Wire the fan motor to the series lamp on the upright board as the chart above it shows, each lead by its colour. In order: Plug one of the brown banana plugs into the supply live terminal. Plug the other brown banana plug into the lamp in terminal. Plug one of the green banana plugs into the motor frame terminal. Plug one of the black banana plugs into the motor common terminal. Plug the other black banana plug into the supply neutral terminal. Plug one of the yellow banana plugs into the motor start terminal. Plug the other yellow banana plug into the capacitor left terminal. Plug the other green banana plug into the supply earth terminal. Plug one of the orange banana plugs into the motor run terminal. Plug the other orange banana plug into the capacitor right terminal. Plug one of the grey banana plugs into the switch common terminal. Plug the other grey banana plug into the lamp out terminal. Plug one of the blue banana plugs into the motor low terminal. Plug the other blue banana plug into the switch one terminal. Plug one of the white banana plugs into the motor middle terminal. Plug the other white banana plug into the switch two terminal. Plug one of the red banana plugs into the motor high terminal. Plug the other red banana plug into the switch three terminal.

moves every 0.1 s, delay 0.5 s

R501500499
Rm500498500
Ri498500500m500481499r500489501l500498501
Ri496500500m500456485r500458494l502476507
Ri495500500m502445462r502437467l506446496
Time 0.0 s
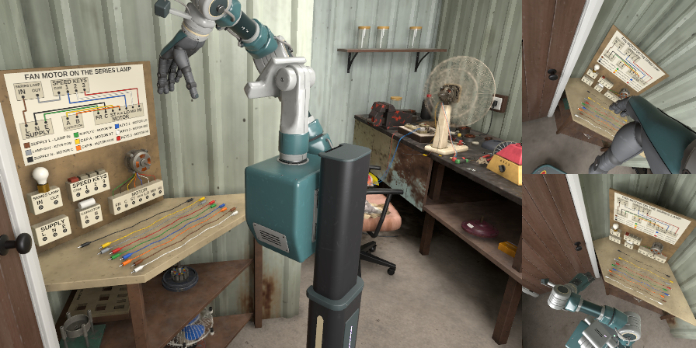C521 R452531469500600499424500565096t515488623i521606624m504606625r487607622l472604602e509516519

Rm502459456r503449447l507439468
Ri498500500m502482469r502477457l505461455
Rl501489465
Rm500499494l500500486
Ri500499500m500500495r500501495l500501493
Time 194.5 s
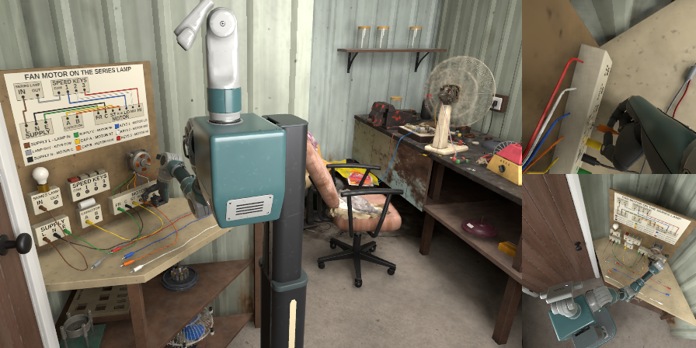C521 R378666603422551465535583544001t517534606i518556609m507545563r490543557l478542551e452633538

R499499500t502513493i503486491l500500501
R498499501
R496498501t503514493i503486491r500500499
R495498502t504517491i504483489l500500499
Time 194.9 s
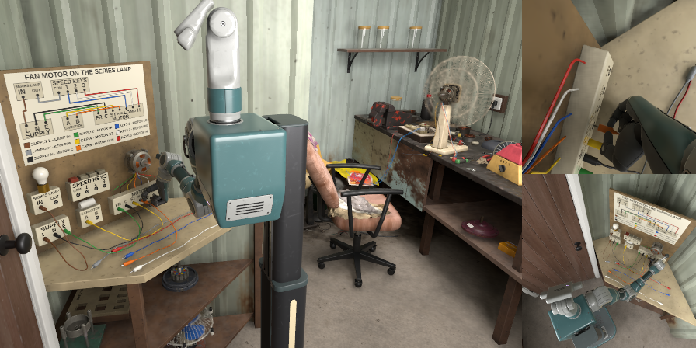C521 R378666604422551465535583544001t517534606i518556609m507545563r490543557l478542551e452633538

R494498502t503519489i504481487m500500499
R494497502t504522486i505479484
R493496503t505524485i506477482
R492496503501500501500t506525483i506475479
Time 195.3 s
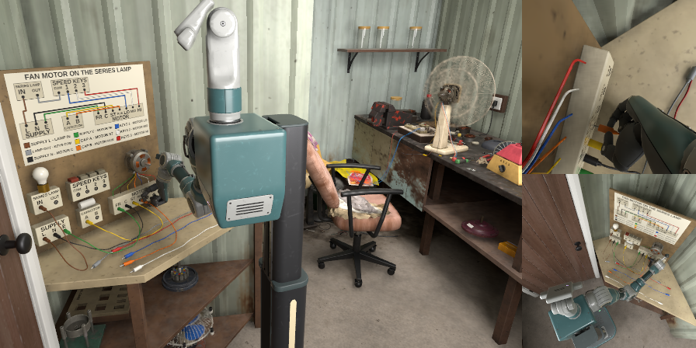C521 R377666604422551465535583543001t516534606i519555608m507545563r490543557l478542552e451633539

R491496504
R492495503
R492495504
R492495504
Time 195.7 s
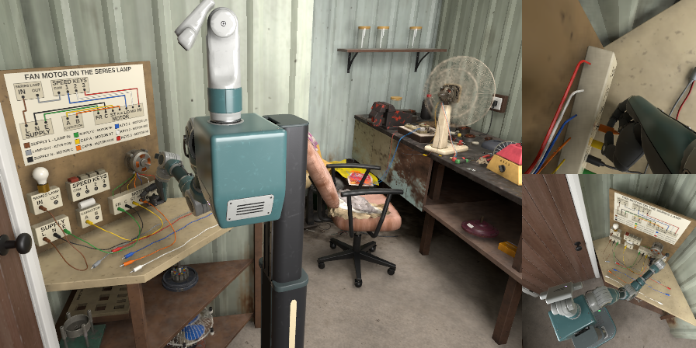C521 R376666605422551465535583543000t515535606i519555608m507545563r490543556l478542551e450632540

hold
hold
R496497501t503514492i503485491
R500498500t501500500i500499500
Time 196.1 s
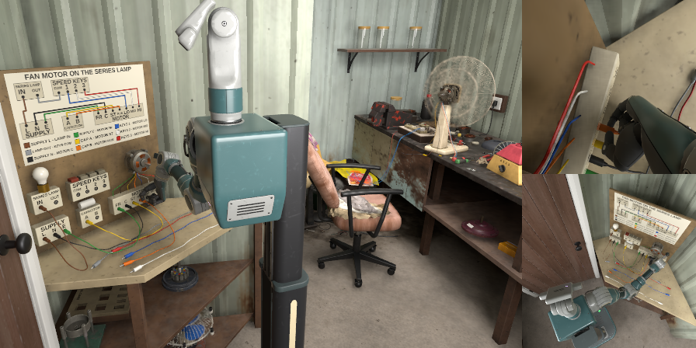C521 R375666605422551465535583543000t515536606i518556609m507545562r490543556l478542551e449631540

R500498499t500499500i500501500
Rt500498500i500502500
Rt500498499i500501499
Rt500497500i500502499
Rt501493501i499508499m500499504r500499504l501499503
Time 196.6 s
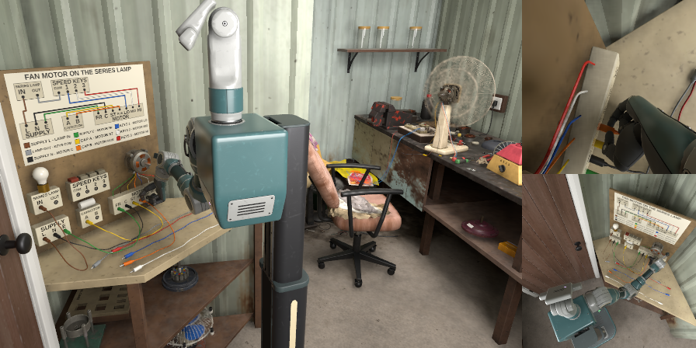C521 R375666605422551465535583543000t515536606i518556609m507545562r490543556l478542551e449631540

Rt502496501i499508499m500498507
R502499498t502499500i499505499m500499508r500498507l501498506
R503499498i500500499m500500507l500499504
Ri500498500r500501503l500500503
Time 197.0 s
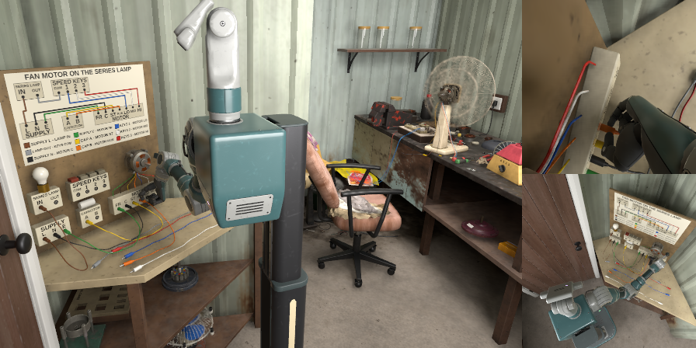C521 R375666605421551465534583544004t515533606i518559609m507545562r490543556l478542551e449632540

Rm500500503r500500502l500500502
Rr500500502
hold
R507496499501498500500r500499501l501500501
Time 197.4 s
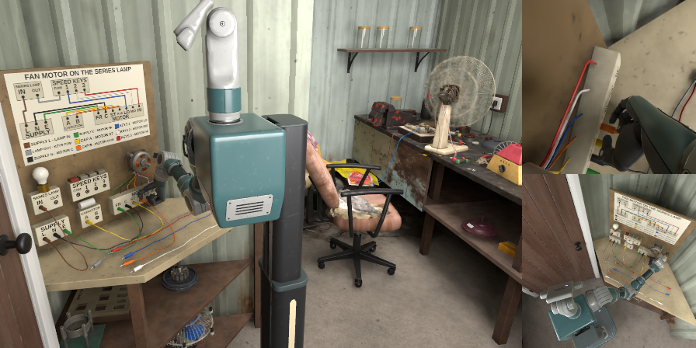C521 R375666605421551465534583544012t517529606i517566608m507543569r490541560l478540554e449632540

R517490500503496500500r500499501
R527485494507491501500
R531484485511484503500
R528487474514480503500
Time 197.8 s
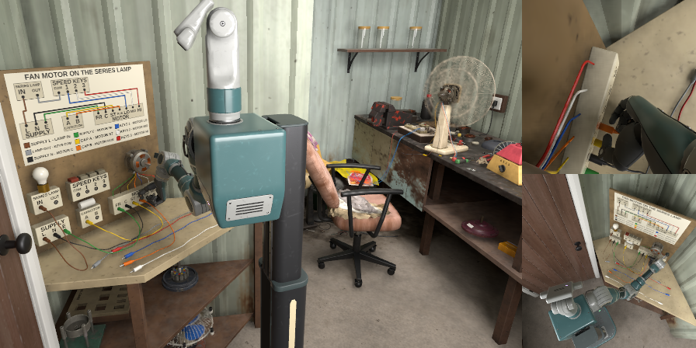C521 R375666605421551465534583544010t517530606i518565608m507544574r490541565l478540558e450632539

R521490465515479503500e535512482
R514493458515479503500
R509495453514479503500
R507497450514480503500
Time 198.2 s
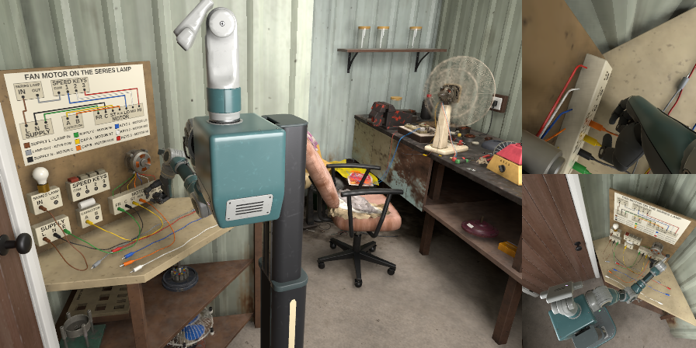C521 R385661602426553460526579556009t517530606i518565608m507544574r490540566l479540559e459635537

R505498448514480503500
R504498447514479503500
R504498446515479503500
R503499446515479503500
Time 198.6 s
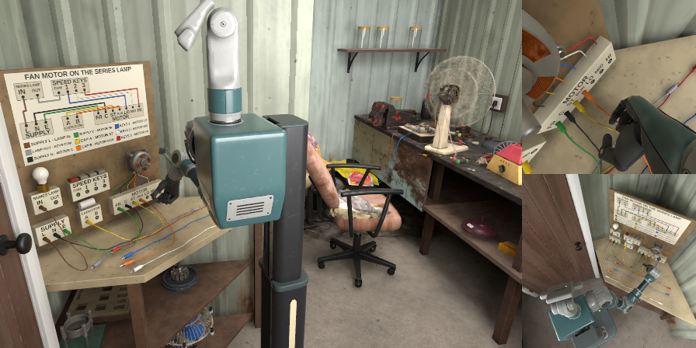C521 R393658588436560452505566575010t517530606i518565608m507544574r490540566l479540559e470639530

R503499447514479502500
R503500450514479502500e527494481
R502502454515480503500e536486495
R502504459514480503500e540478512
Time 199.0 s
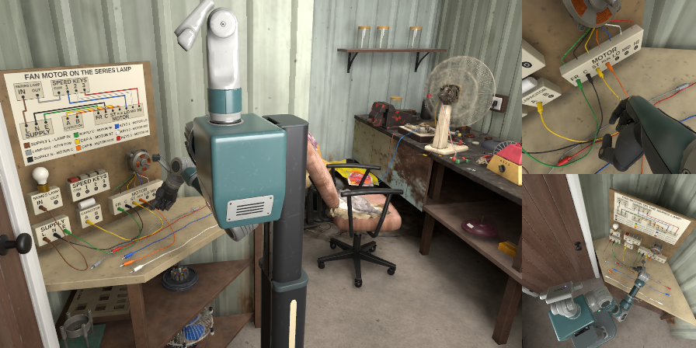C521 R395657565449568448478547585010t517530606i518565608m507544574r490540566l479540559e483642517

R502506465514479503500e536475523
R501509476513480503500e529473531
R500513488512482503500e521472538
R499516496510485502500e513474539
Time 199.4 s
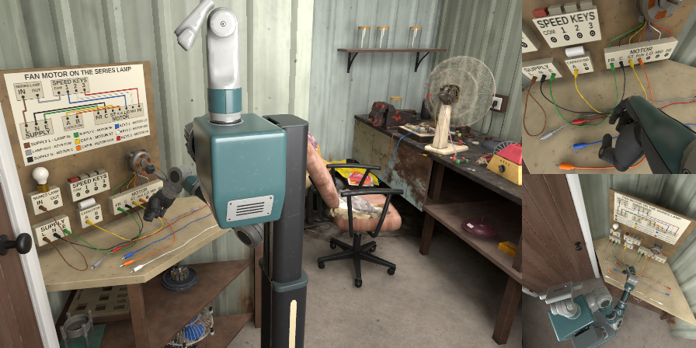C521 R397658543462578451450527582010t517530606i518565608m507544574r490540566l479540559e495641507

R499517499507490501500e506482528
R500513499505494501500
hold
R500501499
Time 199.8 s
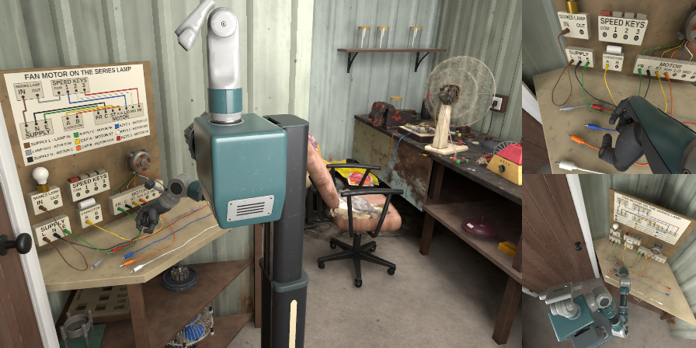C521 R398661531472587459426508567010t517530606i518565608m507544574r490540566l479540559e510631514

hold
hold
hold
hold
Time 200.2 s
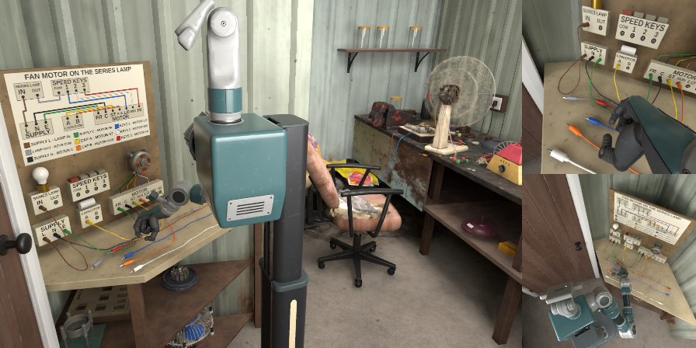C521 R399667530476590464417500556010t517530606i518565608m507544574r490540566l479540559e514624526

R498500499
hold
hold
hold
R496502493500501500500t500497500i500502500
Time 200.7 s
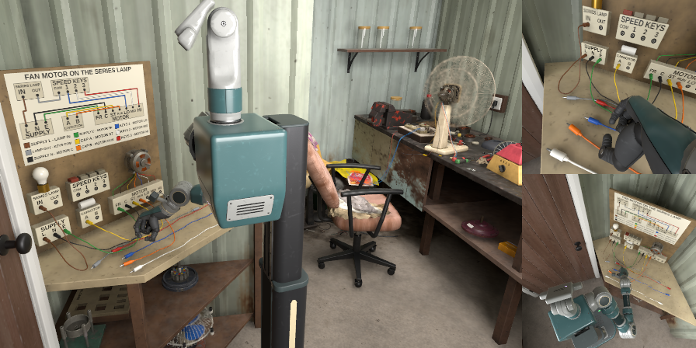C521 R399668531476590464418500557010t517530606i518565608m507544574r490540566l479540559e514624526

R492504485500502500500e493508497
R487506478500502500500e490508501
R485508474500503500500e487508503
R484512473500503500500e485509502
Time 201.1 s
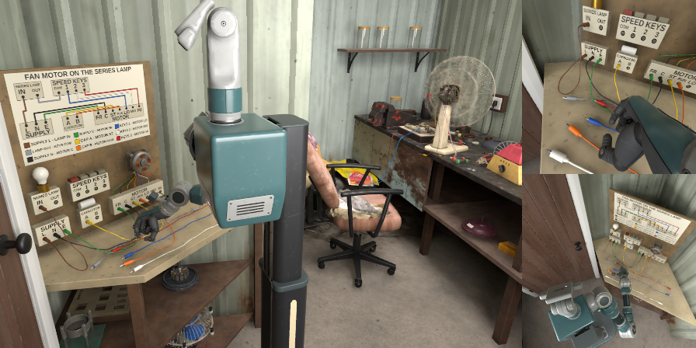C521 R398668531476590464418500557010t517530606i518565608m507544574r490540566l479540559e513624526

R486515475500503500500e486508502
R492519484e490504506
R497522493e495499509
R500518498e497497509
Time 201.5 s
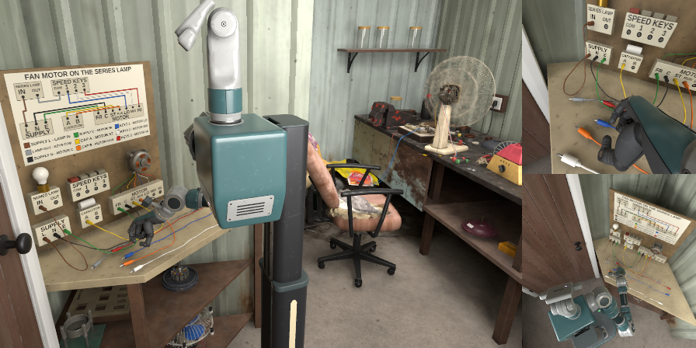C521 R394670524475590464419500559013t517527606i518566608m507544574r490540566l479540559e511627525

R500511499e498497508
R501505499
hold
hold
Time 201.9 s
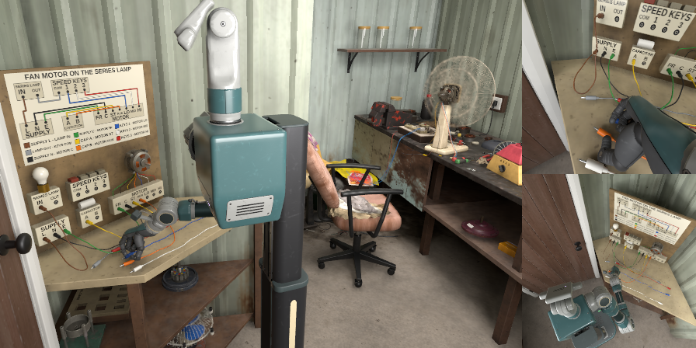C521 R389678515473590465421501562013t517527606i518567608m507544574r490540566l479540559e505630526

R500501500t500502500i500498500
Rt500504500i500495500
Rt500504500
Rt500504500i500495500
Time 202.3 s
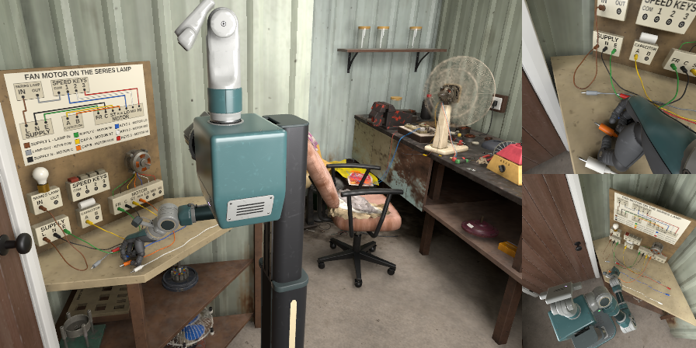C521 R389681515473590465421500561013t517527606i518566608m507544574r490540566l479540559e504629528

Ri500495500
Ri500495500
Rt500502500i500495500
Rt500503500i500495500
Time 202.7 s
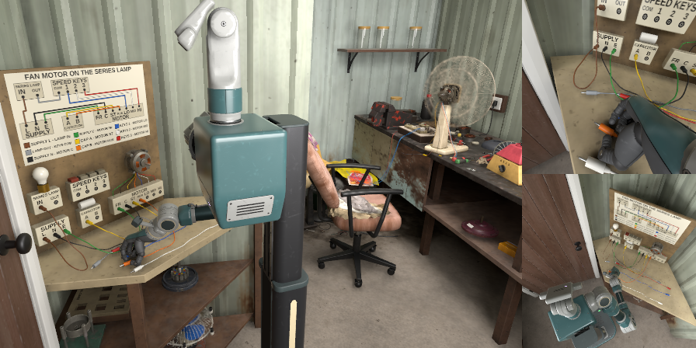C521 R389681516473590465421500561009t517529606i518563608m507544574r490540566l479540559e504629528

Rt500502500i500499500
Rt501501499i501498498
Rt501504497i501495496m500500497r500500497l500500498
Rt501507496i502493495
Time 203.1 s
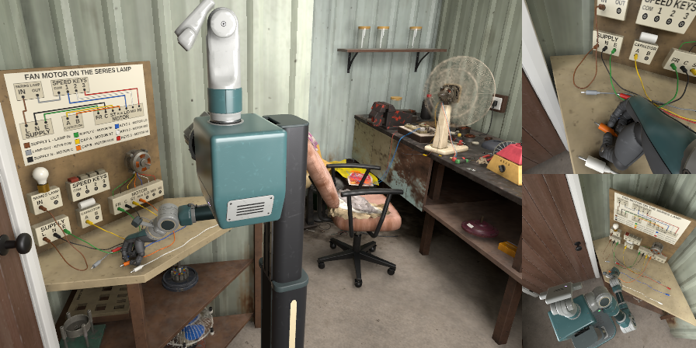C521 R390681516473590465421500562003t517533606i518558608m507544574r490540566l479540559e504629528

Rt500505497i501494497m500500497r500500497l500500497
Rt500504498i500495498m500500497r500500497
Rm500500497l501501498
Rt500502499i500496498m500500497r500500497l501501498
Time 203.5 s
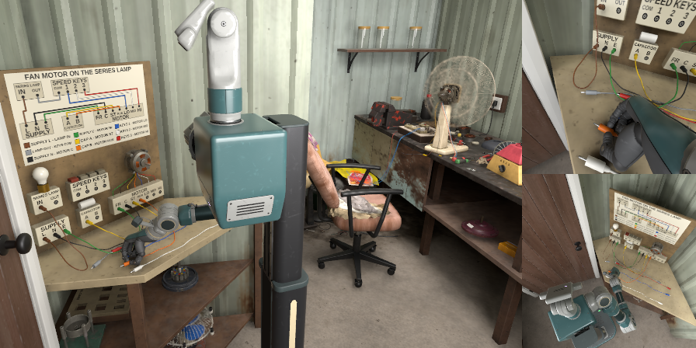C521 R390681516473590465421500562002t518534606i519556608m507544574r490540566l479540559e504629528

Rt500501499i501497498m500500497r500500497l500501498
Rm500500497r500501498l500500498
Rm500501498l500501498
R499500498
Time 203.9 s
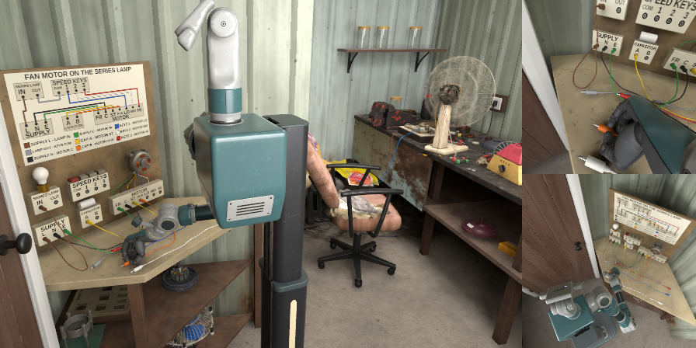C521 R390681516473590465421500562001t518534606i518557608m507544569r491540562l479540556e504629528

R496499496r499502499
R493498493
R491498491
R491500491
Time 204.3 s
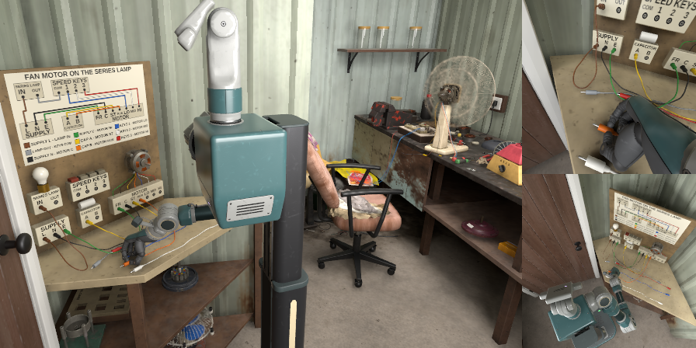C521 R390681516473590465421501562001t518534606i519557608m507544566r491540559l479541553e504629528

R493501492
R495502494i500498499
Rt500501500i500499500
Rt500499500i500501500
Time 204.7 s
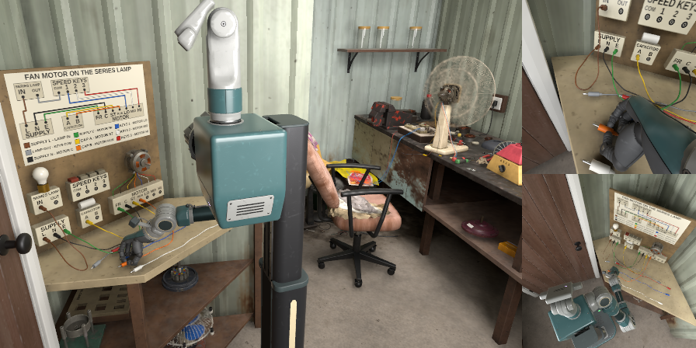C521 R387681514473590465421500562002t518534606i519557608m507545565r490542558l479542552e503630527

Rt500498500i500502500
Rt500497501i500503500
Rt500497501i500503500
Rt500495500i499507500m500499503r500500502l500499502
